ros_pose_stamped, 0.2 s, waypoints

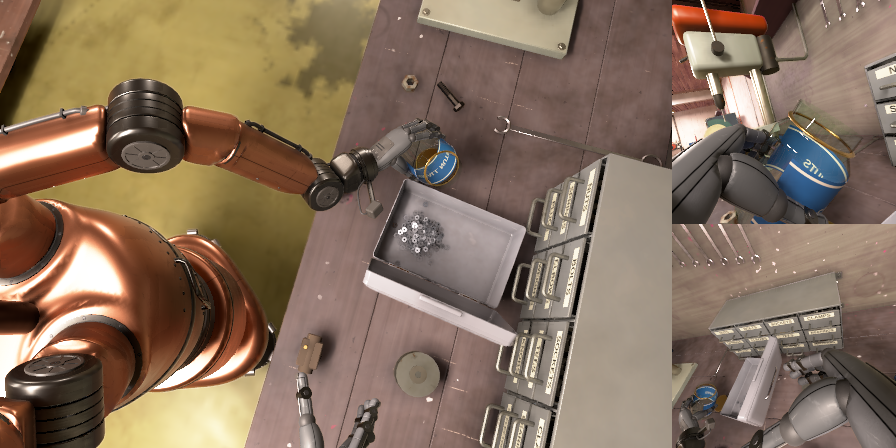R 341 -362 384, 63 64 -44, 48 -77 -42, 81, tips 13 -10 103, 18 89 104, 3 90 105, -11 90 102. L 693 -141 119, 64 -45 -63, -77 -37 -52, 73, tips 13 5 105, 17 -80 105, 3 -80 106, -10 -81 102. Camera 389 -297 1015, 10 16 -98, 82 -57 -1
right_pose: {position: {x: 0.3409, y: -0.3621, z: 0.3835}, orientation: {x: -0.839, y: -0.127, z: -0.424, w: 0.317}}
right_gripper: {position: 0.0806}
right_thumb: {thumb_x: 0.0125, thumb_y: -0.0103, thumb_z: 0.1033}
right_index: {index_x: 0.0178, index_y: 0.0890, index_z: 0.1043}
right_middle: {middle_x: 0.0033, middle_y: 0.0896, middle_z: 0.1053}
right_ring: {ring_x: -0.0106, ring_y: 0.0899, ring_z: 0.1022}
left_pose: {position: {x: 0.6929, y: -0.1409, z: 0.1189}, orientation: {x: -0.705, y: 0.563, z: -0.431, w: 0.027}}
left_gripper: {position: 0.0729}
left_thumb: {thumb_x: 0.0131, thumb_y: 0.0052, thumb_z: 0.1046}
left_index: {index_x: 0.0172, index_y: -0.0803, index_z: 0.1053}
left_middle: {middle_x: 0.0031, middle_y: -0.0803, middle_z: 0.1056}
left_ring: {ring_x: -0.0104, ring_y: -0.0814, ring_z: 0.1019}

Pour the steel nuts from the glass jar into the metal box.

right_pose: {position: {x: 0.3407, y: -0.3620, z: 0.3836}, orientation: {x: -0.839, y: -0.127, z: -0.424, w: 0.317}}
left_pose: {position: {x: 0.7031, y: -0.1156, z: 0.1160}, orientation: {x: -0.747, y: 0.445, z: -0.493, w: -0.038}}
left_gripper: {position: 0.0590}
left_thumb: {thumb_x: 0.0150, thumb_y: -0.0309, thumb_z: 0.1056}
left_index: {index_x: 0.0177, index_y: -0.0594, index_z: 0.1068}
left_middle: {middle_x: 0.0033, middle_y: -0.0707, middle_z: 0.1053}
left_ring: {ring_x: -0.0106, ring_y: -0.0749, ring_z: 0.1027}
